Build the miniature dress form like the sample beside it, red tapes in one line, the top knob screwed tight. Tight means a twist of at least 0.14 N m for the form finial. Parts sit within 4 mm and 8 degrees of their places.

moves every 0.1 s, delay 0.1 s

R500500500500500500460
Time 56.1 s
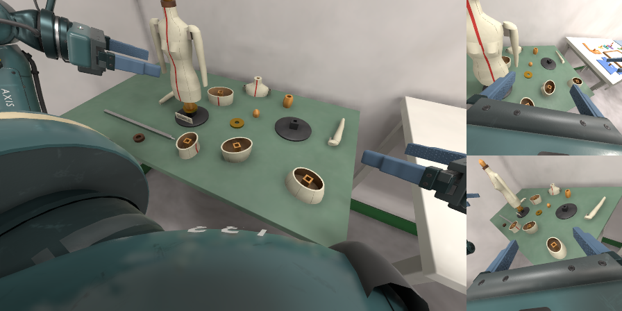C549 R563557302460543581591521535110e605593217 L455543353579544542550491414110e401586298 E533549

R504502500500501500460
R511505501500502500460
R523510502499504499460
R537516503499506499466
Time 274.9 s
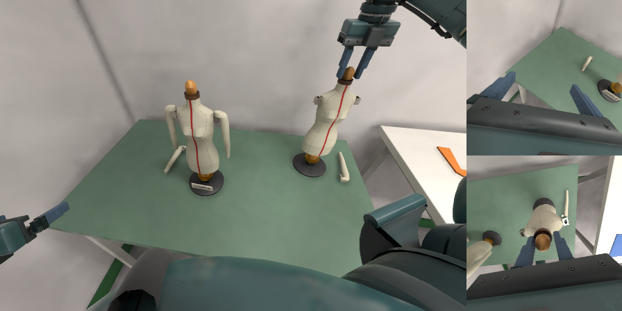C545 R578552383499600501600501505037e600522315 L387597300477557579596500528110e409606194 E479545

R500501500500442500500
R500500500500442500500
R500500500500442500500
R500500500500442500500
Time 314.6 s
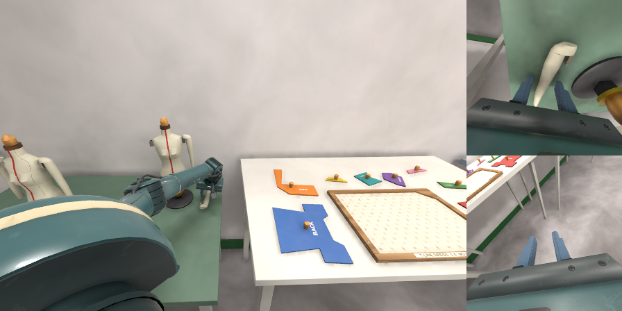C529 R637606197560557556568500427031e539594134 L465650419478593529402478497044e444580339 E543529

hold
L500500500
hold
hold
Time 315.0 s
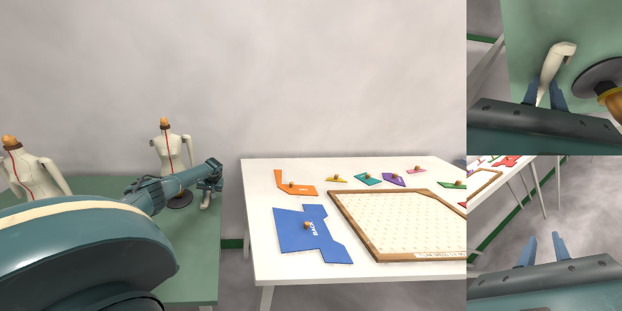C529 R637606197560557556568500427031e538594134 L465650419478593529402478497022e444580339 E543529

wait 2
L500493500
L501485500
L504475499500499497500
L509469496500497493500
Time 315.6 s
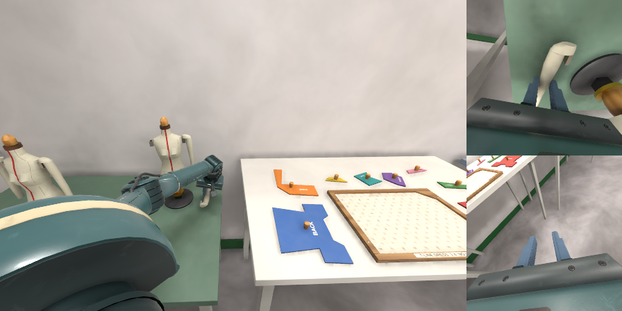C529 R637606197560557556568500427031e538594134 L465646419479593529402479496022e442579339 E543529

L519465493500493486500
L531464489500490478500
L539464486500487472500
L542465485500484469500
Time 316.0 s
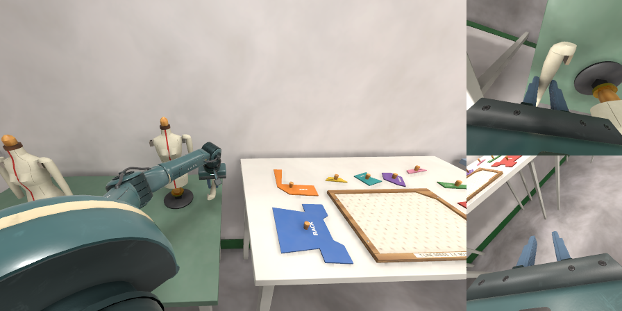C529 R637606197560557556568499427031e538594134 L473634416494596529401498487022e435574338 E543529

L539468485498482468500e481502491
L533470486497480469500
L525472487495478470500
L520473488494477471500
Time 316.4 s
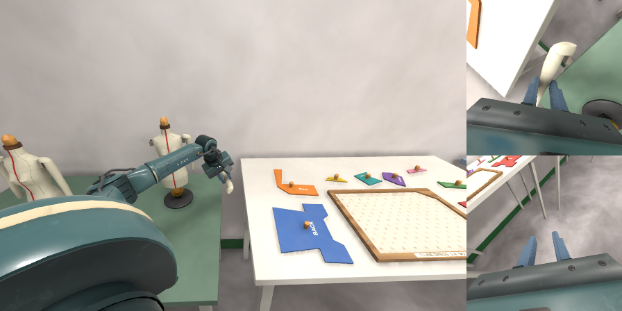C529 R637606197560557556568500427031e539594134 L491619410532589532420543460022e427574335 E543529

L513476488493476472500
L507478489492475474500
L500480490491474475500e474492484
L495483490490474475500e475494482
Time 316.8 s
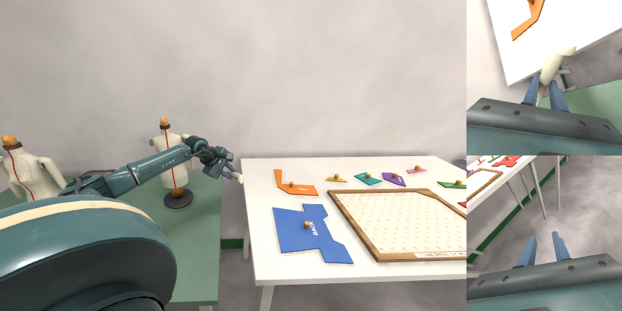C529 R637606197560557556568500427031e539594134 L496609405552575540460563433022e417572330 E543529

L488486491489473476500e477507476
L482489492489473477500e482521471
L473491493489472478500e486532465
L467492493490472478500e489535461
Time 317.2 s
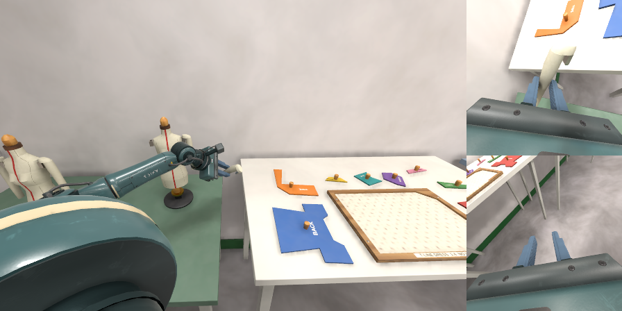C529 R637606197560557556568500427031e538594134 L490603401559562552511557419022e408574320 E543529

L459494494490471478500
L454496494491471479500
L448499494493472480500
L445502494495473482500
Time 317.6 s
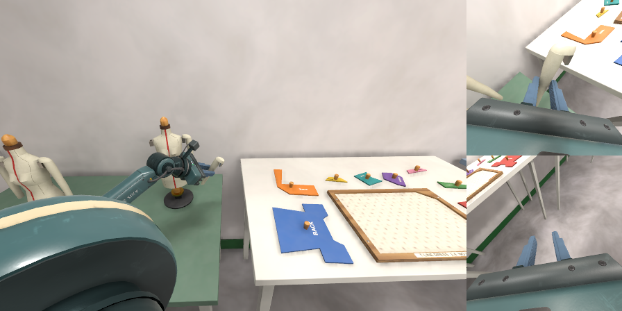C529 R637606197560557556568500427031e539594134 L473600398552552567558536427022e405589303 E543529

L442504495497474484500
L442504495498476486500
L443504495500478487500
L443505495502478488500
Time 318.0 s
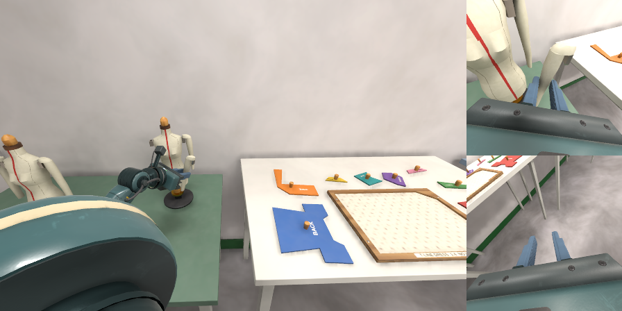C529 R637606197560557556568500427031e539594134 L452601396538545580584519449022e408600284 E543529

L443506496504479490500
L443506496505480491500
L445506496505481493500
L450506495504483493500
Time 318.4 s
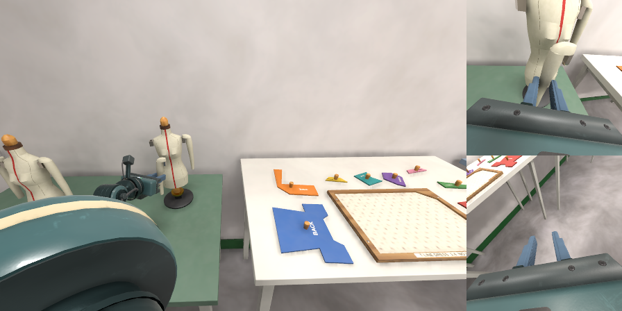C529 R637606197560557556568500427031e539594134 L425604393516535592598505481022e414607272 E543529

L463504496503487495500
L476503498502491497500
L489501500
hold
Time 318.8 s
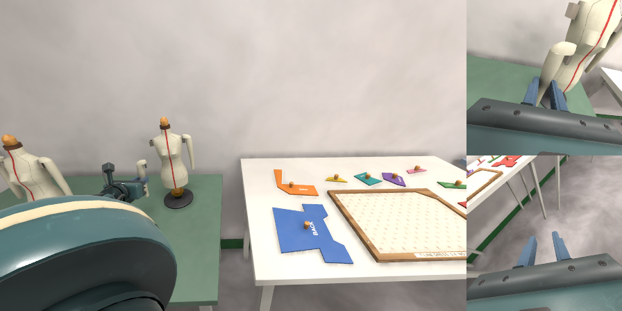C529 R637606197560557556568500427031e539594134 L411605391502531595600500498022e419611268 E543529

L500500500500500500500
hold
L501499500
R500496500e500496500 L501496500e499494499
R500489500e500488500 L500489500e498487499
R500480500e500481500 L500481500e499480499
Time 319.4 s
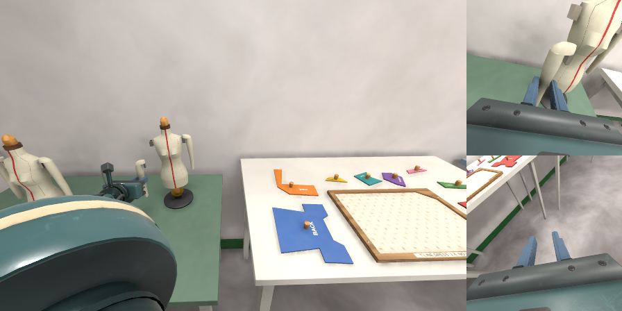C529 R637606197560557556568500427031e539594134 L411605391502531595600500498022e419610268 E543529

R500475500e501477499 L500475500e499478500
R500472500e502476499 L500471500e499477501
R500475500e501477499 L500475500e500478501
R500478500e500478500 L500478500e500478500
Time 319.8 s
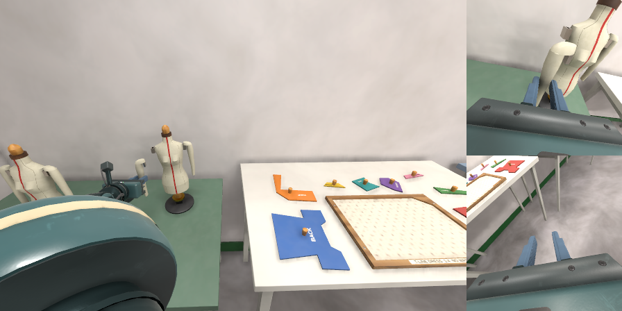C529 R637605197560557556568500427031e539593134 L411604391502531595600500498022e419609268 E543529

R500479500e500479500 L500479500e500479499
R500480500e500480500 L500479500e500479499
R500480500e500480500 L500479500e500479500
R500482500e499480501 L500482500e501479499
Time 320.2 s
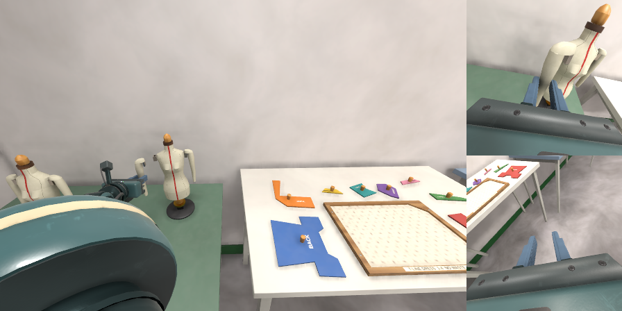C529 R637604197560557556568500427031e539594134 L411603391502531595600500498022e419610268 E543529

R500486499e498481502 L500487500e502481498
Le502489498
R500499500
L500500500
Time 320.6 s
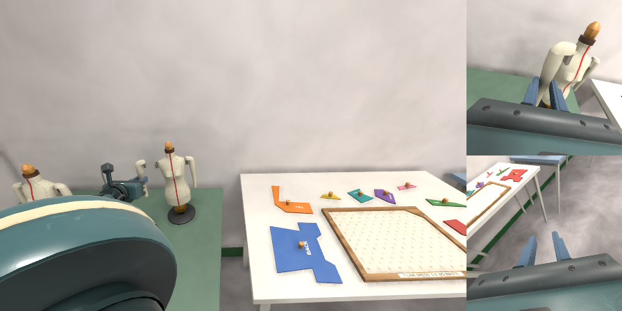C529 R637606197560557556568499427031e538594134 L411606391502531595600500498022e419611268 E543529

hold
hold
L496498505
L491497511
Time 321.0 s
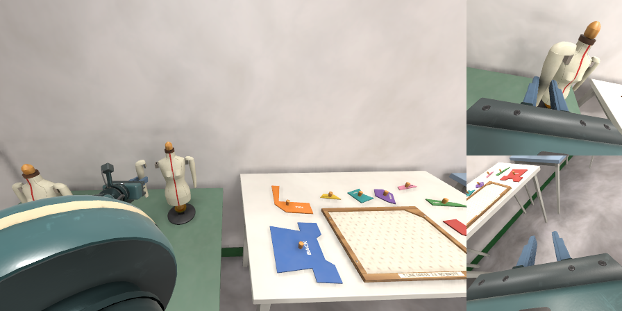C529 R637606197560557556568499427031e538594134 L411605391502531595600500498022e419611268 E543529

L483496521500501499500
L479496528
L484501529
L495508527500499501500
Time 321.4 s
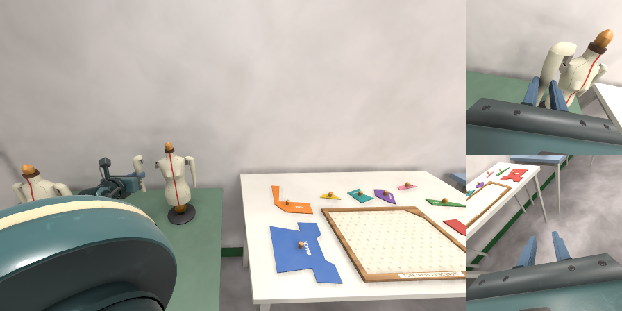C529 R637606197560557556568500427031e538594134 L405604399503531595600499497022e414607275 E543529

L507511522
L514509518501499500500
L515508513
L512506509
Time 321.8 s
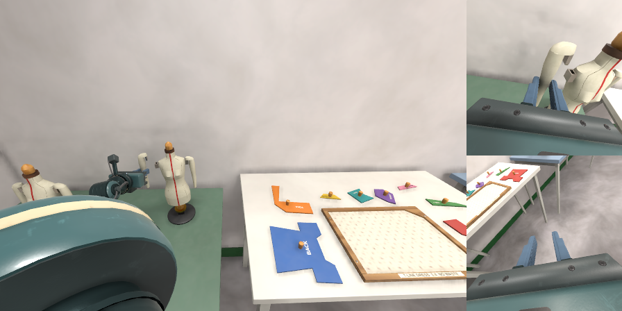C529 R637606197560557556568500427031e538594134 L406608409502531595600500498022e416607284 E543529

L507504504
hold
L500500500
hold
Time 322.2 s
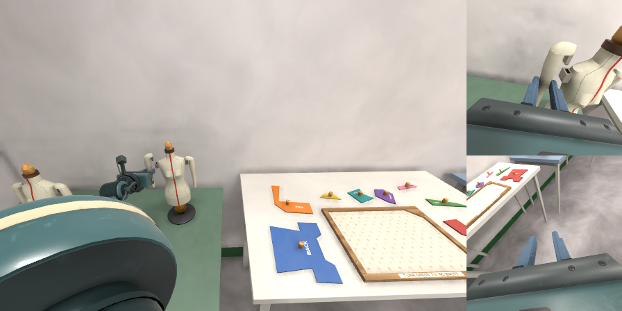C529 R637606197560557556568499427031e538594134 L409610411502530595600499498022e418609286 E543529

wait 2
L500500500500499501500
L501501500
L502502499499498501500
L503502499499498501500
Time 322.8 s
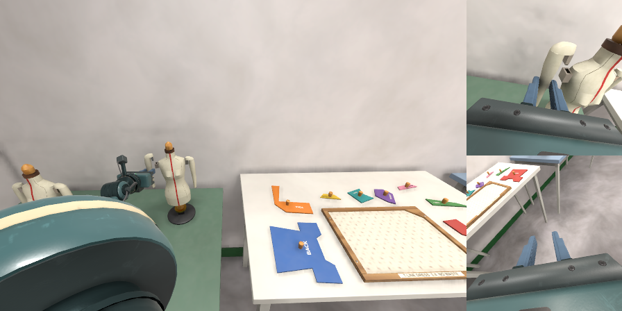C529 R637606197560557556568499427031e538594134 L409610411501530595600500499022e419609286 E543529

L503502499499498502500
L504503500499497502500
L503504500499497502500
L503504500499498501500
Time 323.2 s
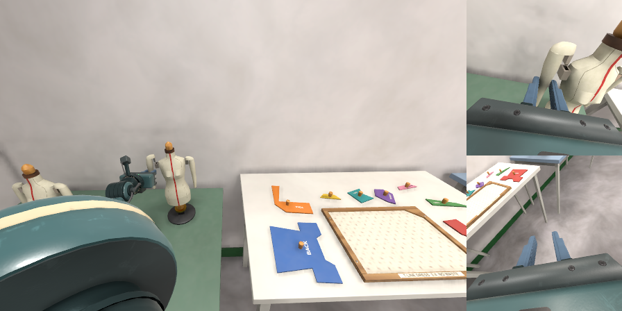C529 R637606197560557556568499427031e538594134 L411611411497532595600503503022e423611287 E543529

L502504499
L501505499
L500506500
L500506500
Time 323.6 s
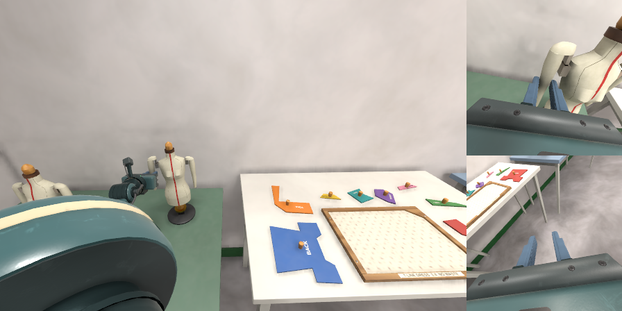C529 R637606197560557556568500427031e538594134 L411613411495533594600504504022e425612287 E543529

L500506500
L500506500
L500505500
L500504500
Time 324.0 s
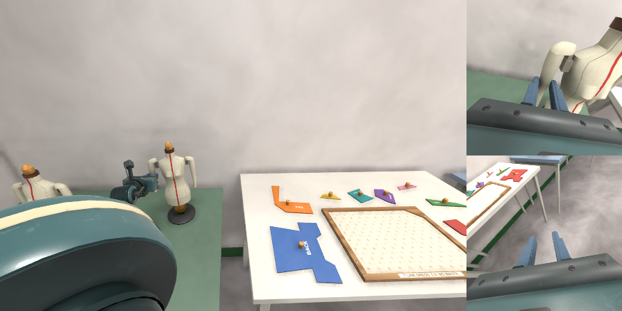C529 R637606197560557556568500427031e538594134 L411615411495533594600503504022e425613286 E543529

L500504500
L500504500
hold
hold
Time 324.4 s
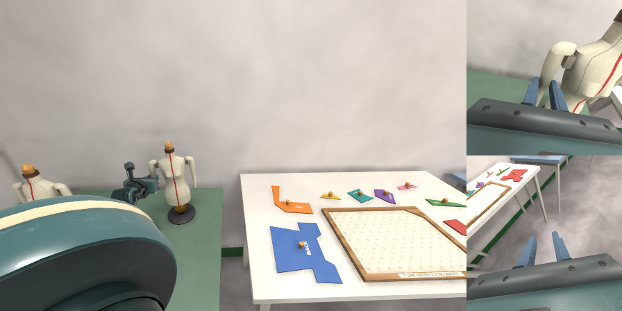C529 R637606197560557556568500427031e538594134 L411617411495533594600504504022e425613286 E543529

hold
L500501502500500501500
L500502503501501501500
hold
L500501501500501500510
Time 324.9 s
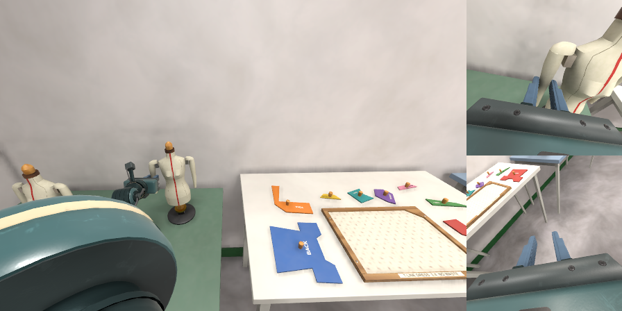C529 R637606197560557556568500427031e538594134 L411617411496532595600504503022e425613286 E543529

hold
hold
hold
L500500499
L500498494
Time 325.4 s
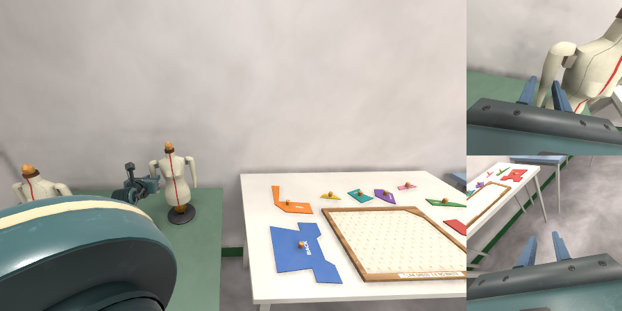C529 R637606197560557556568500427031e538594134 L411618412496532595600504502032e424612286 E543529

L500496487
L501493478
L502490470
L503488462
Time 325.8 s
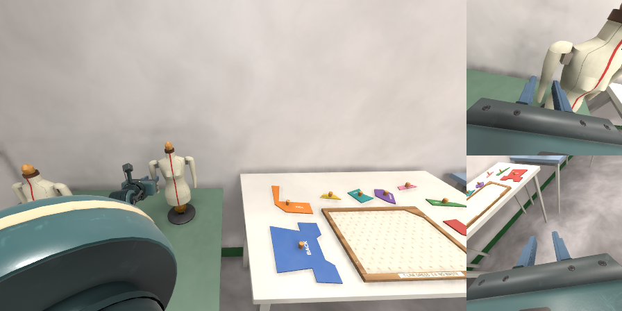C529 R637606197560557556568499427031e538594134 L412617408496532595600504502032e424613282 E543529

L505486458e501503461
L508485455e502501458
L510484453e505500457
L511485455e507498459
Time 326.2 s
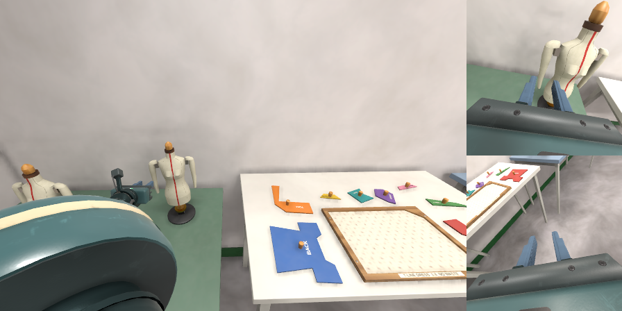C529 R637606197560557556568499427031e538594134 L414610390496532595600504503032e425614266 E543529

L511486461e508497464
L509490472501500499500e506496473
L505494483
L502497492
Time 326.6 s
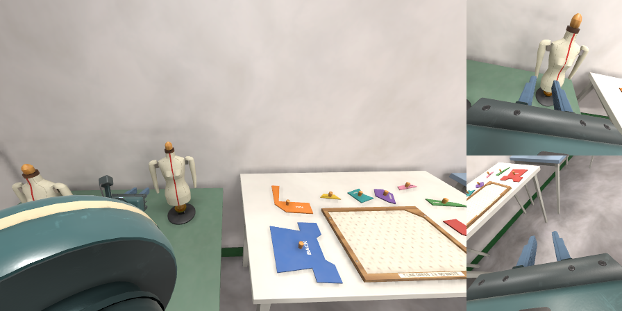C529 R637606197560557556568499427031e538594134 L418604373496532595600504503032e429613252 E543529

L501499497
hold
hold
hold
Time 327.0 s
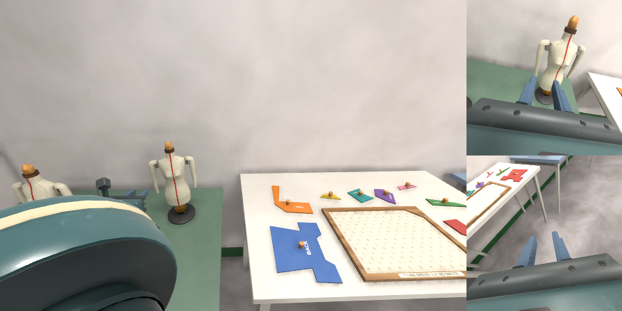C529 R637606197560557556568500427031e538594134 L419604371496531595600503503032e429613249 E543529

hold
hold
hold
hold
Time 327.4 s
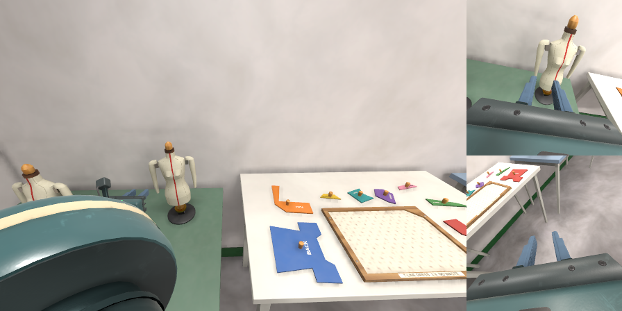C529 R637606197560557556568500427031e538594134 L419604371496531595600503503032e429613249 E543529

hold
hold
hold
hold
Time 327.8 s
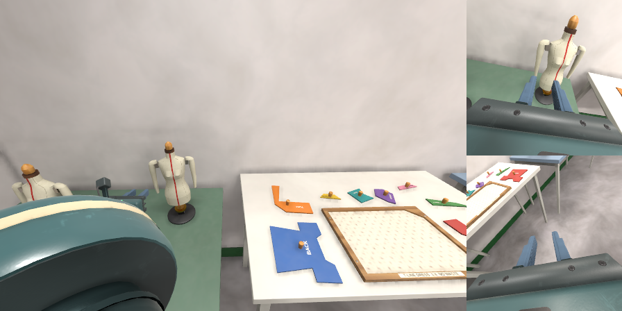C529 R637606197560557556568500427031e538594134 L419604371496531595600503503032e429613249 E543529

done
